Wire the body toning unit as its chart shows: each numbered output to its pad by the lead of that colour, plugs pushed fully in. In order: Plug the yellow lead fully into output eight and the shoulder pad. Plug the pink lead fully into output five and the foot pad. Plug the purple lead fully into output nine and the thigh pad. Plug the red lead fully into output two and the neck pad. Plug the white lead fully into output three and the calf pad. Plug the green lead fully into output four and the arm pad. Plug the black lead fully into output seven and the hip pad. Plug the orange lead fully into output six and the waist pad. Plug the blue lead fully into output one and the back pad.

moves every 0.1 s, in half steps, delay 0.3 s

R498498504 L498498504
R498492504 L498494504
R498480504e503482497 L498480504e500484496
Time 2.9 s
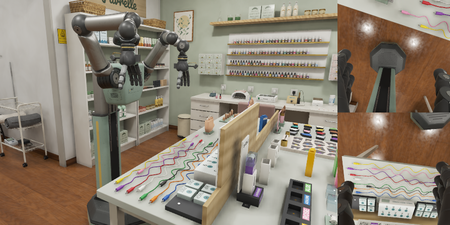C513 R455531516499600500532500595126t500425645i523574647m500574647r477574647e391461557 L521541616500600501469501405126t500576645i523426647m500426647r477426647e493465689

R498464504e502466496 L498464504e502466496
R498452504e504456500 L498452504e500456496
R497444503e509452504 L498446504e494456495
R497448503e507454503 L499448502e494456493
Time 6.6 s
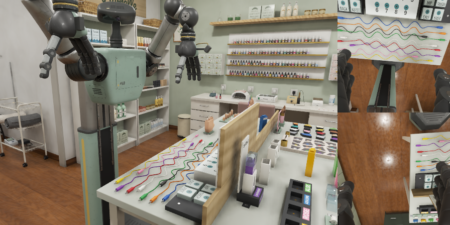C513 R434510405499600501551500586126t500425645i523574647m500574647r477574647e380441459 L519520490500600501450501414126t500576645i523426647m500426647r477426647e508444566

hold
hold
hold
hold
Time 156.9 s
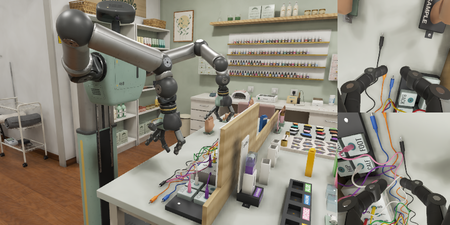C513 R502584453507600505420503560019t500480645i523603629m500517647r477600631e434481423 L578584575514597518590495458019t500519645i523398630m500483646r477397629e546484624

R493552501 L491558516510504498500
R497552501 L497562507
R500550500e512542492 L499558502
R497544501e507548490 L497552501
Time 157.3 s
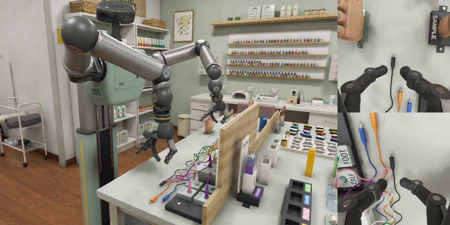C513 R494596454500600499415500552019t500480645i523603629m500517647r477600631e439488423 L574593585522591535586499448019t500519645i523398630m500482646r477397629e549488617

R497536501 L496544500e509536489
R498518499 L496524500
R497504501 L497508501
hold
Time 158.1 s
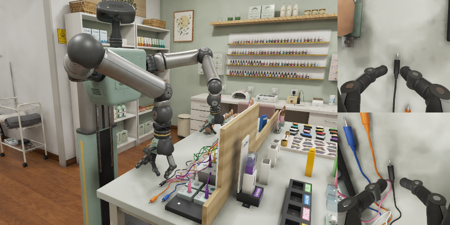C513 R494608454500600499415500553019t500480645i523603629m500517647r477600631e441496422 L574608585522591536585500448019t500519645i523398630m500482646r477397629e552496614

hold
hold
hold
R497514501500496500500 L499512502
R497526503500494500500 L501526503
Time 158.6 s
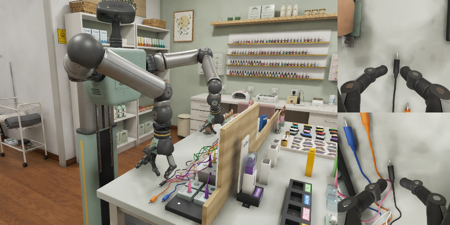C513 R495608454500600499415500553019t500480645i523603629m500517647r477600631e441496422 L574608585522591536585500448019t500519645i523398630m500482646r477397629e552496614

R497530503 L501530503
R499524502e503528497 L499524502
R497520501e500530496 L497520503
R497516501e498526495 L497516501
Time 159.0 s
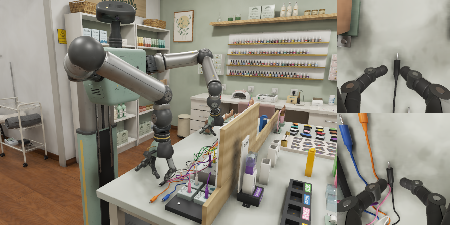C513 R494613454500600499414500550019t500480645i523603629m500517647r477600631e442499422 L574612585522591536585500448019t500519645i523398630m500482646r477397629e552499613

R497510501 L497510501
hold
Lt500498500m500503499r500501501
Rr500502498 Lt500494498i500502502m500509497r500505504
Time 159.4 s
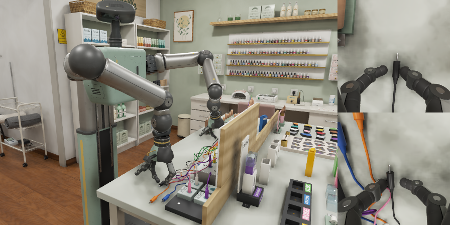C513 R494616454500600499414500550019t500480645i523603629m500517646r477600631e442504421 L575615585523591536585499448019t500519644i523398630m500482646r477397629e553500612

Rt500503499i500499501m500494498r500501499 Lt500490497i500506505m500515495r500506505
R497504501t500507498i500496504m500489496r500498502 L495506502t500492498i500508507m500511496r500506505
R497500501t500506498i500493506m500490497r500495504 L494498504t500504502i500498498m500493503r500496497
R495498502t500499501i500501499m500505502r500504496 L494496504t500506503m500489504
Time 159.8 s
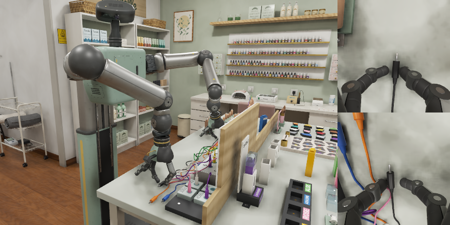C513 R494616454500600499414500550018t500481644i523602629m500517646r477600632e442504421 L575615585523591535585499448009t500516643i523400631m500490644r477401632e553500612

Rt500496502r500505496 Lt500506502m500488504
R497496501m500510503 Lt500506502m500495501
Rt500496502m500504501 Lt500505502m500499500
Rt500498501
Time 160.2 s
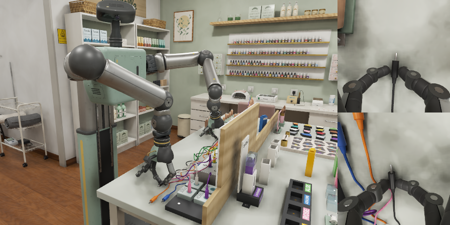C513 R494616454500600499414500550013t500483644i523600631m500514646r477600631e441504421 L574614585522591536585500448017t500517644i523399630m500483646r477398630e553500613

Rm500499500 Lt500504501m500501500
L499498502
R500498500500498500500t500501500 Lt500501501
Rt500505500m500496500 Lt500495500m500504500
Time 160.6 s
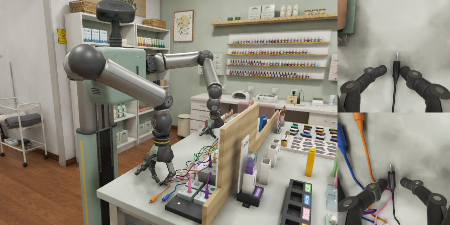C513 R494615454500600499414500550020t500480645i523602629m500518647r477602629e441504421 L574614586522591536585500448020t500519645i523398629m500482647r477398629e553500613

Rt500506500m500495500 Lt500494500m500505500
Rt500506500m500495500 Lt500493499m500505500
Rt500501500m500499500 Lt500494499m500505500
Rt500504498i500498502m500494498r500498502 Lt500495498i500501501m500505498r500501501
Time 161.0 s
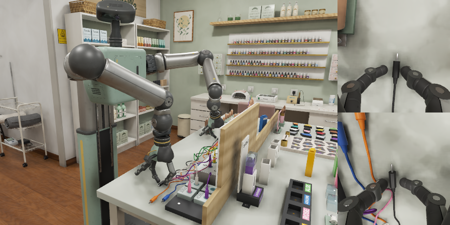C513 R494615454500600499413500549014t500483645i523602629m500515647r477602629e441504421 L574614586522591536585500448016t500518646i523398629m500484647r477398629e553500613

Rt500502500i500500499m500498500r500500499 Lt500495498i500506505m500507497r500504503
Rt500504499i500499501m500496499r500499501 Lt500496499m500505498r500505504
Rt500504499i500497503m500494498r500497503 Li500506505m500503499r500505504
Ri500496503r500496503 Li500506504r500506504
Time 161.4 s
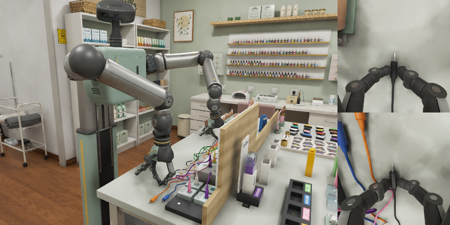C513 R494615454500600499413500549008t500486645i523602630m500512646r477602630e441504421 L574614586522591536585500448007t500513645i523398630m500489646r477398630e553500613

Rt500505498i500495504r500495504 Lr500506504
Ri500496503r500496503 Li500504503r500505504
Ri500494504r500494504
hold
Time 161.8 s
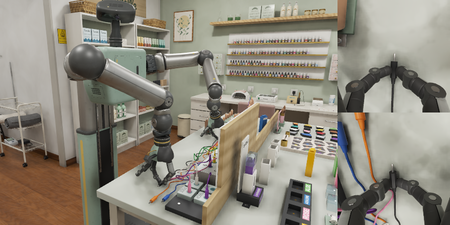C513 R494615454500600499413500550006t500487645i523597634m500511646r477597634e441504421 L574614586522591536585500448006t500512645i523407636m500489646r477406636e553500613

Ri500495503r500495503
Ri500495503r500495503 Lr500499499
L497500503
hold
Lr500501500
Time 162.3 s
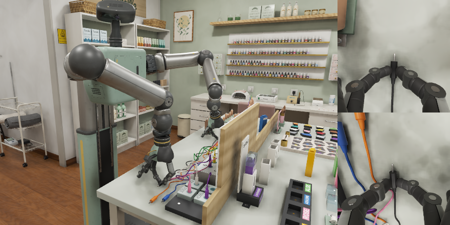C513 R494615454500600499413500550006t500488645i523591638m500511646r477591638e441504421 L574614586522591536585500448006t500512645i523408638m500489646r477408638e553500613

hold
hold
L499496502t500498499m500502499
L499492502t500499500m500501500r500499500
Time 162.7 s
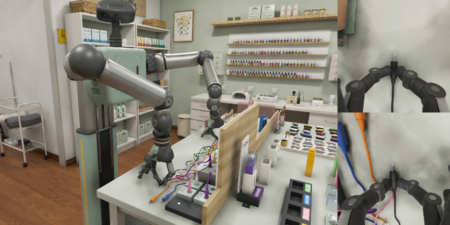C513 R494615454500600499413500550006t500488645i523588640m500511646r477588640e441504421 L574614586522591536585500448005t500512645i523408638m500489646r477409638e553500613

L499482502t500501500m500499500
R497498501501500498500 L498472499
L498466499t500505500i500496497m500495500r500496497
L497468501t500507500i500493494m500494500r500493495
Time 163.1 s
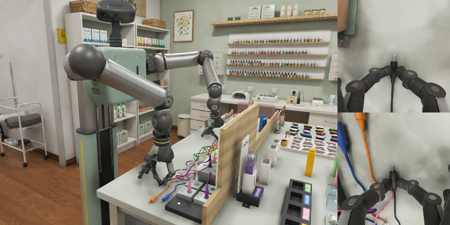C513 R494615454500600499413500550006t500488645i523588640m500511646r477588640e441504421 L574613586522591536585500448005t500512645i523408638m500490646r477408637e552499614

L497480501i500491493m500495501r500492493
Li500493494r500494495
Li500495496r500497497
Lm500499500r500497498
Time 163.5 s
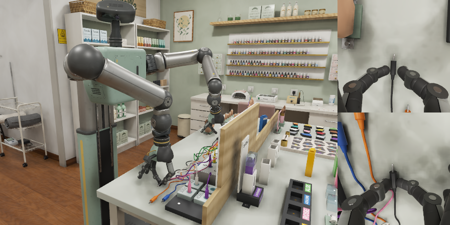C513 R494615454500600500413500550006t500488645i523588640m500511646r477588640e441504421 L574607586522591536585500448015t500517645i523403633m500484646r477401633e552496616

hold
L495508502r500496496
L490522502500498500500
L489530504
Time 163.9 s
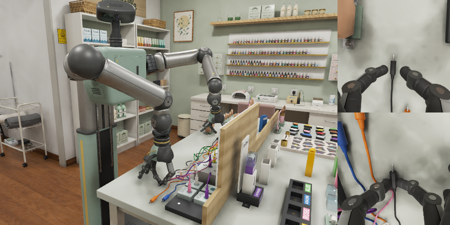C513 R494615454500600500413500550006t500488645i523588640m500511646r477588640e441504421 L574607586522591536585500448019t500519645i523398629m500483647r477400632e552496616

L492530503
L495524502
L497520501
L497512501
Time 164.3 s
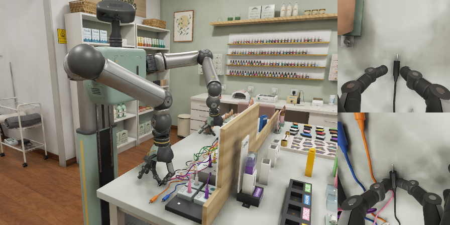C513 R494615454500600500413500550006t500488645i523588640m500511646r477588640e441504421 L573612587521591536586500449019t500519645i523398629m500483646r477398629e552498615

L497510501
L497510501t500501501
Lt500499500i500501501m500503499r500501501
Lt500497499i500505505m500506498r500504504
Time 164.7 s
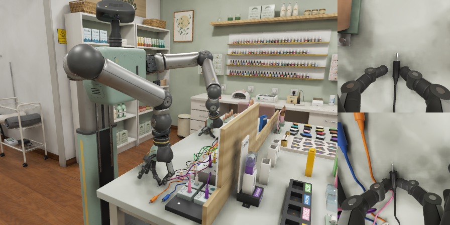C513 R494615454500600500413501550006t500488645i523588640m500511646r477588640e441504421 L573615587522591536586499449018t500519644i523398629m500483646r477398629e553501614

L497506501i500506505r500506505
L495500502i500506505m500504499r500506505
L495498502t500499500i500504503r500506505
Li500501501r500506505
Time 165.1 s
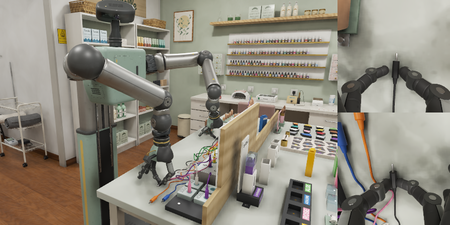C513 R494615454500600500413500549006t500488645i523588640m500511646r477588640e441504421 L573615586522591536586499449014t500517643i523399631m500486645r477399630e553501614

Lt500499500m500501500r500507505
L497498501i500499499r500503502
Lr500500499
Lt500499500m500501500r500501500
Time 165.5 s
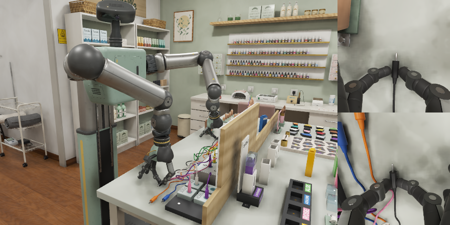C513 R494615454500600500413500550006t500488645i523588640m500511646r477588640e441504421 L573615586522591536586500449010t500517643i523407637m500488644r477407637e553501614

Lt500499500i500502501r500503502
Li500503502r500505503
Lt500500501m500499501r500503502
L497498501i500502501r500501501
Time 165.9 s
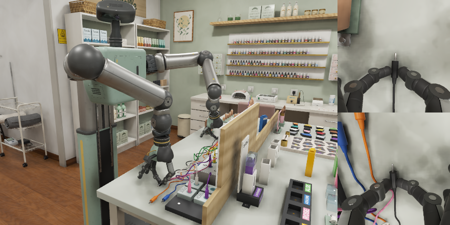C513 R494615454500600500413500550006t500488645i523588640m500511646r477588640e441504421 L573615587521591536586500449009t500516643i523407637m500489644r477409638e553500614

hold
Lt500499500m500501500r500499500
Li500499499r500499499
Lt500498500m500502500r500498499
